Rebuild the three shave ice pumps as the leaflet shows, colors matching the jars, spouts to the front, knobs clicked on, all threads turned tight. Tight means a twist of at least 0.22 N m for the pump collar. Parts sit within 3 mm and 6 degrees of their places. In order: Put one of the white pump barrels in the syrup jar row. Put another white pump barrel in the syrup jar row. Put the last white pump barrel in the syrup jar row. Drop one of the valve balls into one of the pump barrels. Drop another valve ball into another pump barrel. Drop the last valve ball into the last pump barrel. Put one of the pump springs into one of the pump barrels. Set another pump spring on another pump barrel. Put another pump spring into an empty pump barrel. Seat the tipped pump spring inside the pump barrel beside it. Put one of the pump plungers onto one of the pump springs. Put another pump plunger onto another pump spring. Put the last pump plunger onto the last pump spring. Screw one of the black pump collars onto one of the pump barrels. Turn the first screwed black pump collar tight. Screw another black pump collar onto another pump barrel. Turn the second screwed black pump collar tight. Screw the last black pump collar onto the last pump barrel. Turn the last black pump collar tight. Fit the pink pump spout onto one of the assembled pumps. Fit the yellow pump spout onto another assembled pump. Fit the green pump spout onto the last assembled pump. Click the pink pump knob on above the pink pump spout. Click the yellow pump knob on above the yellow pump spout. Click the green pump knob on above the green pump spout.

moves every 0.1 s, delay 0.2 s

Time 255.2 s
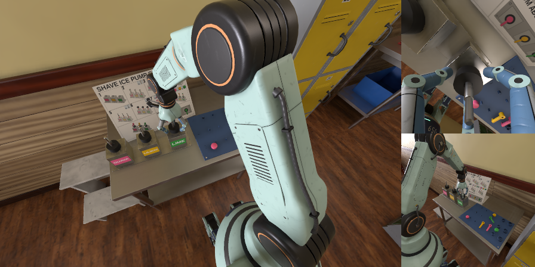C557 R466642356500600500569500572059t500462647i533519647m468519647e511525304 E479557

R500500500500446500500
R500500500500446500500
R500500500500446500500
R500500500500445500500
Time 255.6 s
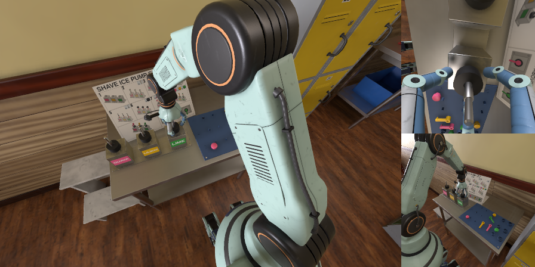C557 R466642356500600500493500600059t500462647i533519647m468519647e511525304 E479557

R500500500500445499500
R500500500500445499500
R500500500500445500500
R500500500500445500500
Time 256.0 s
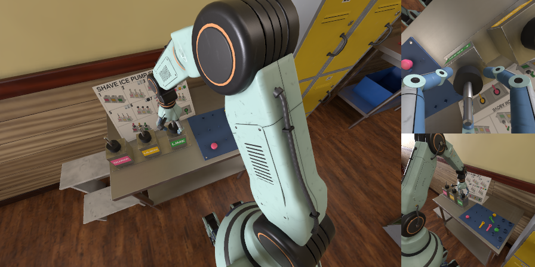C557 R466642356500600500429500570059t500462647i533519647m468519647e511525304 E479557

R500500500500445500500
R500500500500446500500
R500500500500445500500
R500500500500445499500
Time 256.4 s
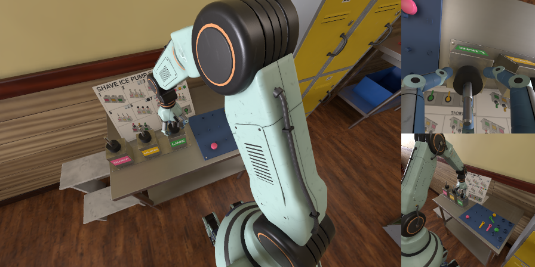C557 R466642356500600500401500484059t500462647i533519647m468519647e511525304 E479557

R500500500500446499500
R500500500500446500500
R500500500500445500500
R500500500500445500500t500505500i496498500m505497500
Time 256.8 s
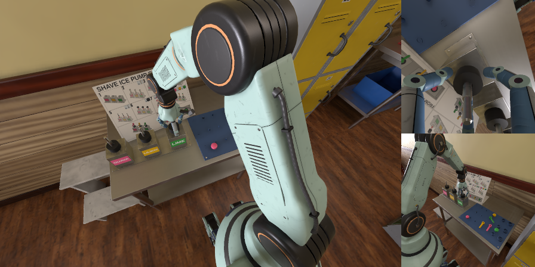C557 R466642356501600500445500416059t500462647i533519647m468519647e511525304 E479557

R500500500500445500500
R500500500500454500500t500505500i496498500m505497500
R500500500500475500500t500505500i496497500m505497500
R500500500500493500500t500505500i496497500m505497500
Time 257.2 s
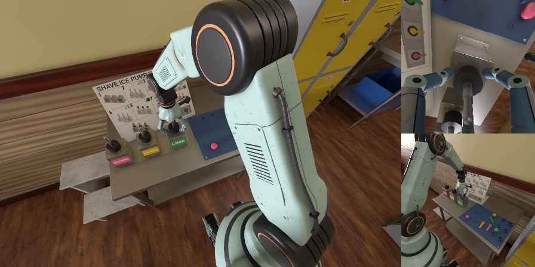C557 R466642356500600500524500403053t500466647i530518647m471517647e511525304 E479557

Rt500505500i496498500m505497499
Rt500502500i499499500m503498499
R500500500500509500500t500507497i492495497m510494496
R500500500500530500500t500513495i485491494m517490493
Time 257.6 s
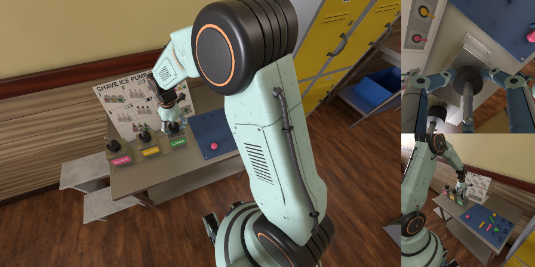C557 R466642356500600500546500411045t500469647i527515647m474515648e511525304 E479557

R500500500500547500500t500516494i481490492m520488491
R501500500500554500500m519488491
R501500500500555500500
R500500500500555500500
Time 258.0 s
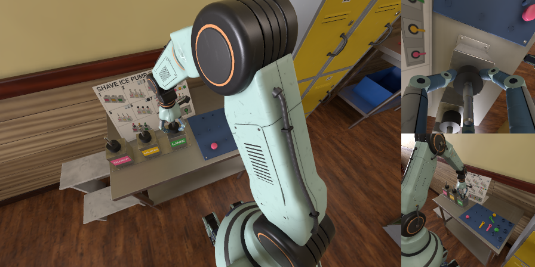C557 R466642356500600500517500402043t500470647i526514646m475515647e511525304 E479557

R500500500500555500500
R500500500500554500500
R500500500500555500500
R500500500500555500500
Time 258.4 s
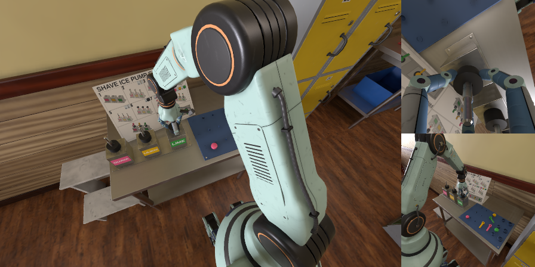C557 R466642356500600500431500428043t500471646i526515646m475515647e511525305 E479557

R500500500500554500500
R500500500500555500500
R500500500500555500500
R500500500500555500500
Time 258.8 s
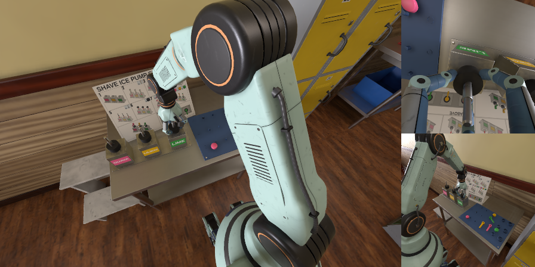C557 R466643356500600499400500502043t500471646i526514646m475515647e511525305 E479557

R500500500501555500500
R500500500501554500500
R500500500500555501500
R500500500500555501500
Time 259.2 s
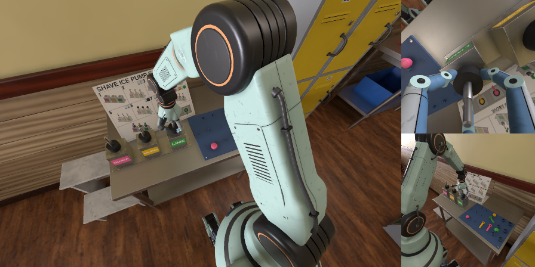C557 R466643356500600500434500575043t500470646i526514646m475515647e511525305 E479557

R500500500500555500500
R500500500500555500500
R500500500500555500500
R500500500500555500500
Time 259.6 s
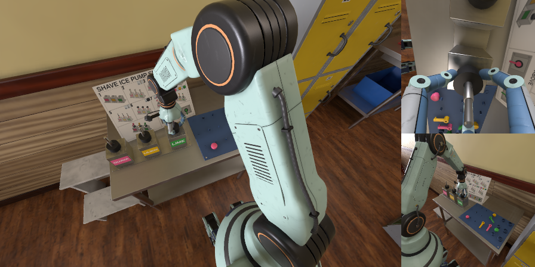C557 R466643356500600500511500599043t500471646i526514646m475515647e511525305 E479557

R500500500500555500500i482491492m518488491
R500500500500554500500
R500500500500555500500
R500500500500555500500
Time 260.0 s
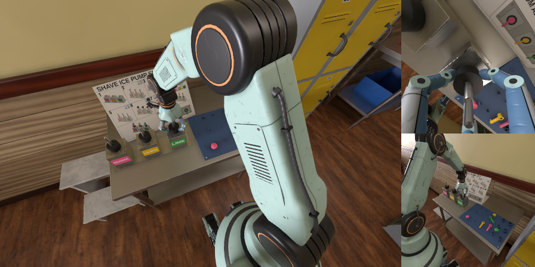C557 R466643356500600500581500559043t500471646i526514646m475515647e511525305 E479557

R500500500500554500500t500509497i489495496m511492496
R500500500500555500500t500502500i498499500m502499500
R500500500501546500500t500498500i502501500m499501500
R500500500500525500500t500496500i503502500m497502500
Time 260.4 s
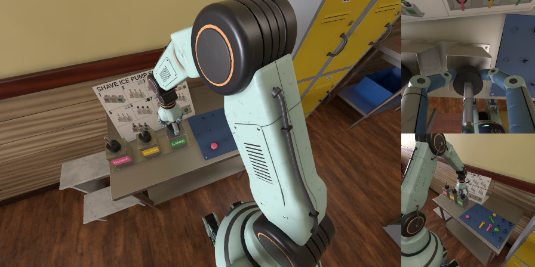C557 R466643356500600499598500479043t500470647i526515646m475515647e511525305 E479557

R500500500500507500500t500493500i506504500m493504500
Rt500493500i506504500m493503499
Rt500496500i504502500m495502499
Ri501501500m498501500
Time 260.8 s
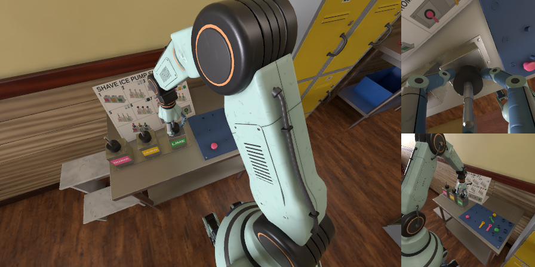C557 R466643356500600500580500440051t500466647i529517646m472517647e511525305 E479557

R500500500500487500500
R500500500500467500500
R500500500500454500500m501500500
R500500500500450500500
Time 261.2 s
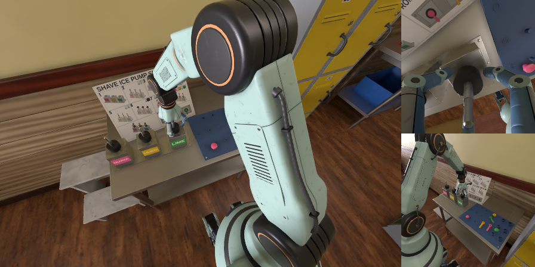C557 R466643356500600500585500447060t500462647i533519647m467519647e511525305 E479557

R500500500500450499500
R500500500500450499500
R500500500500451500500
R500500500500450500500
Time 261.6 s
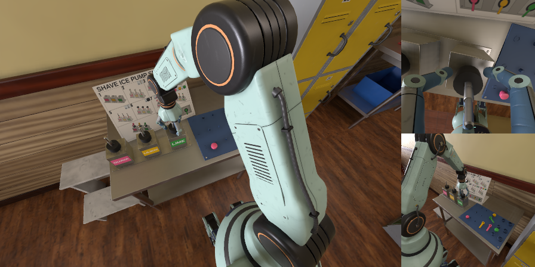C557 R466643356500600500599500517060t500462647i533519647m467519647e511525305 E479557

R500500500500450500500
R500500500500450500500
R500500500500450500500
R500500500500450500500
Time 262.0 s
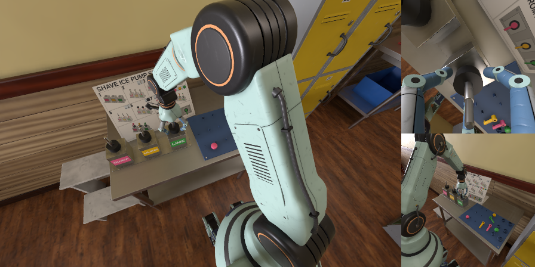C557 R466643356500600500561500579060t500462647i533519647m467519647e511525305 E479557

R500500500500451500500
R500500500500451499500
R500500500500450499500
R500500500499450500500
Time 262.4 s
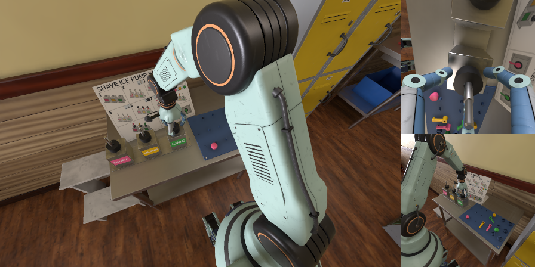C557 R466643356500600500490500599060t500462647i533519647m467519647e511525304 E479557

R500500500499450500500
R500500500500450500500t500502500i499499500m501499500
R500500500501451500500t500506500i496497500m505497500
R500500500500450500500
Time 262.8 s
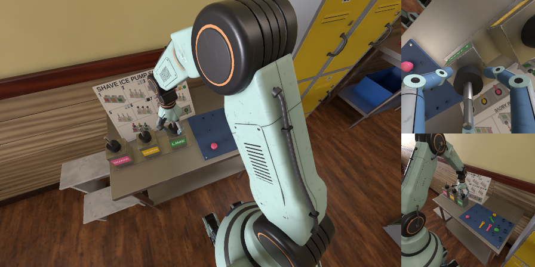C557 R466643356500600499424500565060t500462647i533519647m467519647e511525305 E479557

R500500500500463499500t500506500i496498500m505497500
R500500501500483500500t500506500i496498500m505497500
Rt500506500i496498500m505497500
R500500500t500501500i496498500m502498500
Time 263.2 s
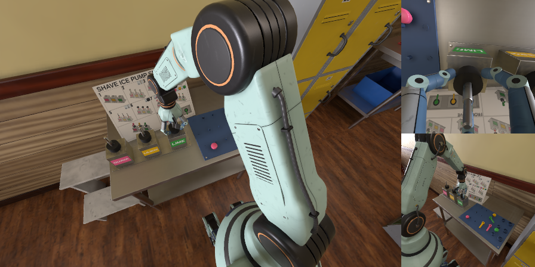C557 R466643356500600500400500503049t500468647i529516647m472517647e511525305 E479557

Rt500504498i496498499m505497498
R500500500500512500500t500510496i489494496m512493495
R500500500500531500500t500516494i483490493m518489492
R500500500500542500500t500516494i482490492m519488491
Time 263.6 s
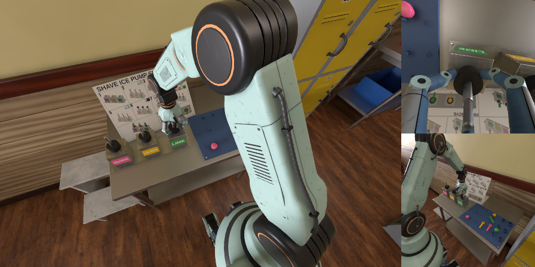C557 R466643356500600500400500500046t500470647i527516647m473516648e511525305 E479557

R500500500500545500500
R499500500500546500500
R499500500500546500500
R500500500500545500500
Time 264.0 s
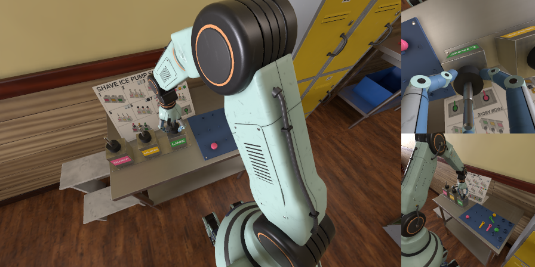C557 R466643356500600500415500553043t500471646i526515646m475515647e511525305 E479557

R500500500500544500500
R500500500500541500500
R500500500500535500500
R500500500500530500500
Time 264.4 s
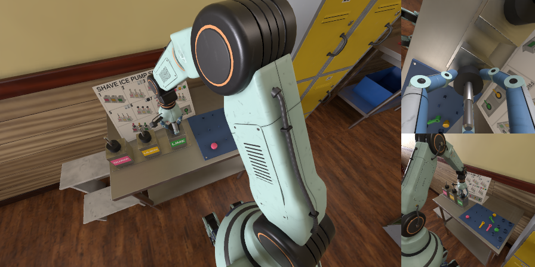C557 R466643356500600500468500595042t500471646i526515646m475515647e511525305 E479557

R500500500500529500500
R500500500500529500500
R500500500500529500500
R500500500500529500500m517487492
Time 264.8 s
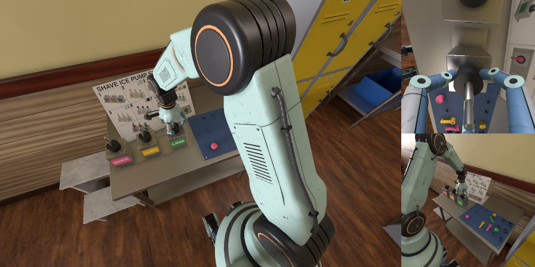C557 R466643356500600500516500599042t500471646i526514646m475515646e511525305 E479557

R500500500501529500500
R499500501501524500500i480494492m514485492
R500500500500495500500i478496493m512484493
Ri477498493m511481493
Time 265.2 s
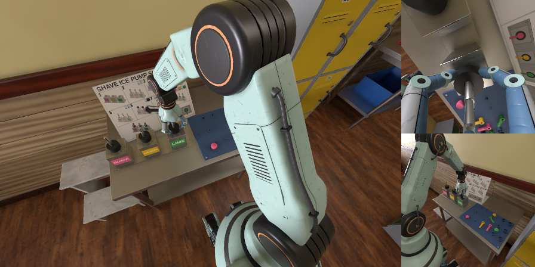C557 R467643355501600500556500583043t500471646i529512646m478517646e511525305 E479557

hold
hold
hold
Rt500511496i485495494m512489494
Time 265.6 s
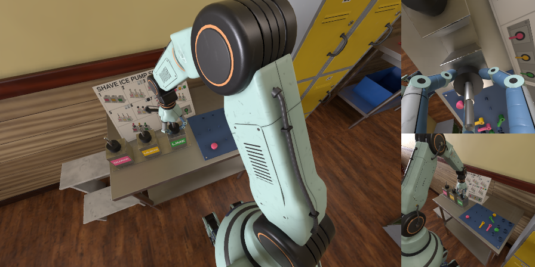C557 R467643355500600500552500585043t500471646i527514646m476516647e511525305 E479557

R501499500t500504499i495499499m504496499
Rt500499500i501501500m499500500
Rt500497500i502502500m497501500
Rt500495500i504503500m495502500
Rt500491500i507506500m490504500
Rm492503500
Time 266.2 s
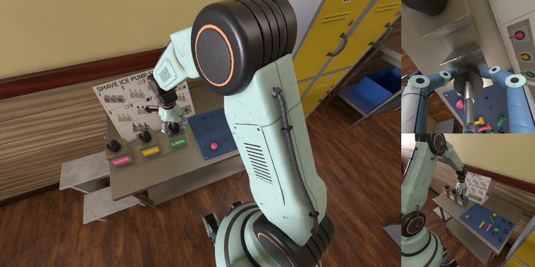C557 R467643356501600500552500585048t500468647i529515647m474517647e511525305 E479557

Rt500496500i503503500
R500498500
R500488500
R504478501t500506500i495498500m506496500
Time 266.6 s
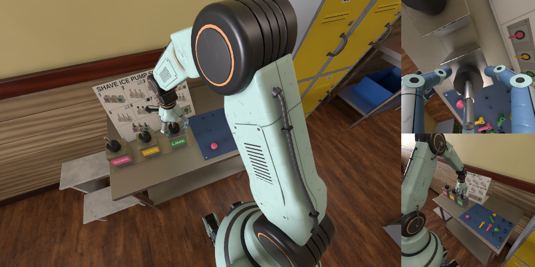C557 R467643356501600500552500585063t500460647i535519647m466520647e511525305 E479557

R520476505t500512500i489494500m511493500
R536479509
R547489512t500504499i496498499m504498499
R552500513t500508497i490495496m510494496
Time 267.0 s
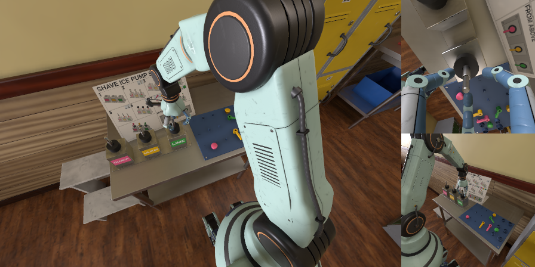C557 R473634357500600500552500585049t500468647i529516647m472516647e515521302 E479557

R553508514500499499500t500503499i497498499m504498499
R552511514t500508498i491495497m510495497
R552513513t500510497i488493496m512493495
R552514513t500497502i503502502m496502502
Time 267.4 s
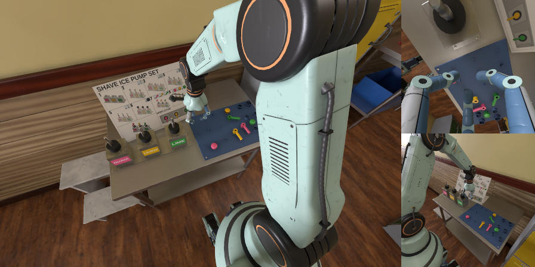C557 R495635363500600500552500586032t500475645i521512645m480512645e524518301 E479557

R551515513500499500500
R551515513t500492503i509505504
R552515513
R552515513
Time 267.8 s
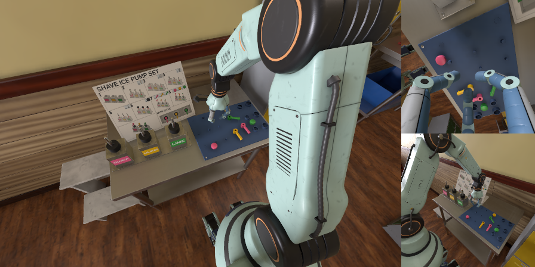C557 R518641369499600500551501586033t500475646i521512646m479512646e532519306 E479557

R551517513500499499500
R550518513
R548520512
R542522511
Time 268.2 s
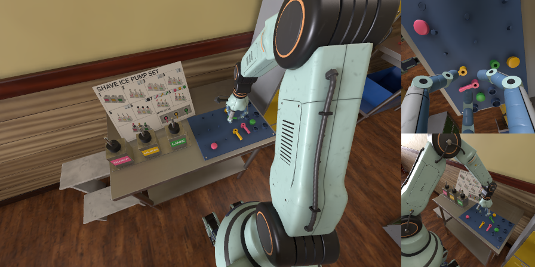C557 R540648375500600499550501586037t500473647i523513647m477513647e540523313 E479557

R528522508
R514519504
R505510501
R501503500
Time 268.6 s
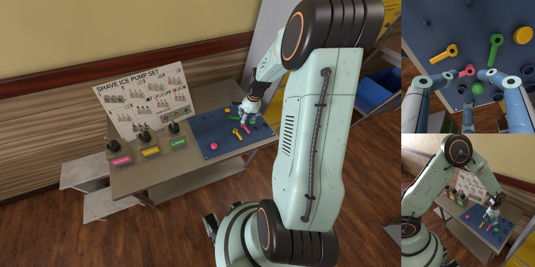C557 R555657379500600499550501587037t500473647i523513647m477513647e547529321 E479557

hold
hold
R500509501
R500518501
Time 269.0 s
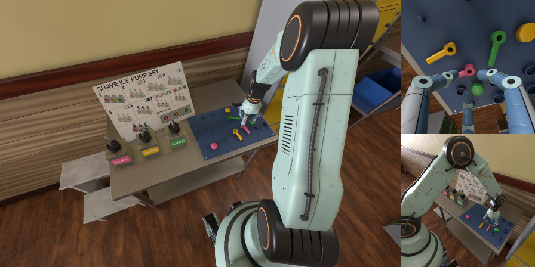C557 R556659379500600499550500587037t500473647i523513647m477513647e548531322 E479557

R499522501
R499521501t500505500i496498500m505497500
R500516500
R500509500t500505500i495497500m505497500
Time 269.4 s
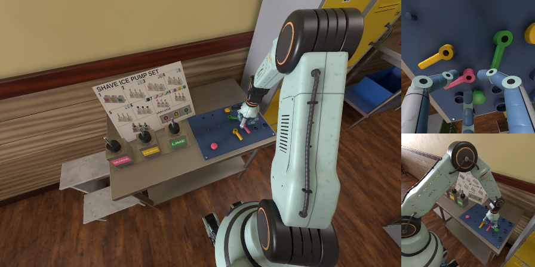C557 R556667379500600499550501586037t500473647i523513647m477513647e548535326 E479557

R500504500t500505500i495497500m505497500
R500502500t500505500i495497500m505497500
Rt500505500i495497500m505497500
Rt500505500i495497500m505497500
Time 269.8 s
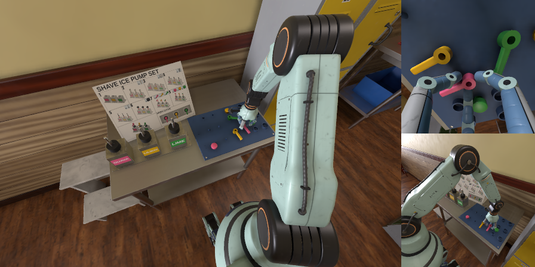C557 R556670380500600499550500586024t500480647i518510647m483510647e549538328 E479557

Rt500503499i496498498m505498498
R500501500t500508495i489494493m512493493
R500500500t500514492i482490489m519490488
R500491500t500515492i480489488m520489487
R499480499i481490489
